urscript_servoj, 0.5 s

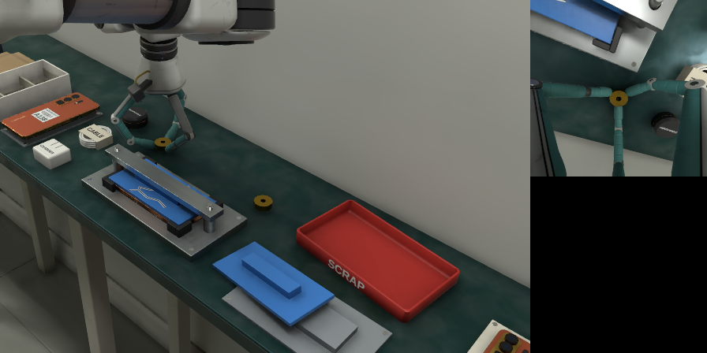R joints 76 1 -108 76 80 -69 -4, 552 128 -17, 0 0 -100, 12 99 0, 26, tips 0 -19 167, 17 10 167, -17 9 167. Torso joints 445. Base. Camera -36 -615 623, 62 53 -58, 68 -73 6
servoj([1.3285, 0.0146, -1.8935, 1.3274, 1.3953, -1.2026, -0.0657])
rq_move(218)
set_thumb([0.000, -0.019, 0.167])
set_index([0.017, 0.010, 0.167])
set_middle([-0.017, 0.009, 0.167])
set_torso([0.445])
set_base([0.000, 0.000, 0.0000])

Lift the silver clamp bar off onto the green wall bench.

servoj([1.3269, 0.0160, -1.8949, 1.3290, 1.3918, -1.1998, -0.0661])
rq_move(201)
set_thumb([0.000, -0.025, 0.167])
set_index([0.022, 0.013, 0.167])
set_middle([-0.022, 0.013, 0.167])
set_base([0.000, 0.000, 0.0001])
